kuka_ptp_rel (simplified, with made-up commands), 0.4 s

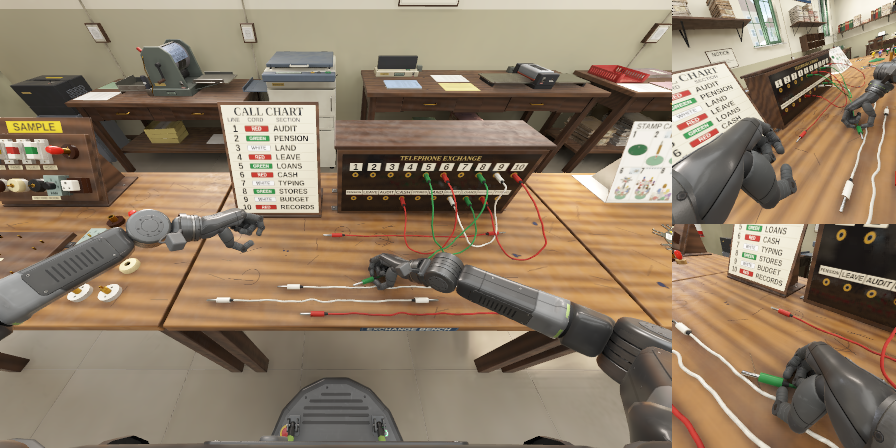R joints 40 52 -69 105 53 -31 47, 420 -111 -3, -15 49 -86, 96 28 0, 5, tips 18 33 106, 18 61 108, 6 43 74, -10 40 66, -22 39 60. L joints 45 69 -57 106 116 -32 -25, 452 207 149, 1 -52 -85, -76 55 -35, 7, tips 18 -31 106, 18 -63 108, 6 -43 74, -10 -40 66, -22 -39 59. Torso joints 319. Base. Head 0 46. Camera 82 1 611, 68 0 -73, 0 -100 0

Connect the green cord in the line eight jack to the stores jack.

R: GRIP(0.0)
R: SET_thumb({thumb_x 0.3, thumb_y 2.2, thumb_z -0.5})
R: SET_index({index_x 0.5, index_y -4.7, index_z 0.0})
L: GRIP(7.2)
